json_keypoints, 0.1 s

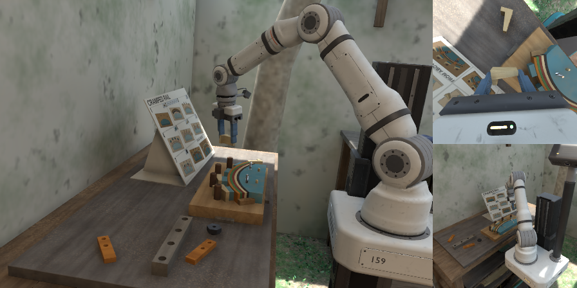R -300 -484 153, -11 9 -99, 62 78 0, 55. Base. Camera 963 -255 457, -95 -20 -25, -23 97 7
{"arm": {"points": [-286.2, -494.3, 271.9, -323.0, -513.0, 153.1, -276.4, -454.2, 153.1]}, "base": [0.0, 0.0, 0.000]}

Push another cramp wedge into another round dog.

{"arm": {"points": [-244.8, -492.9, 275.7, -280.8, -494.8, 156.7, -224.3, -462.3, 156.9]}}
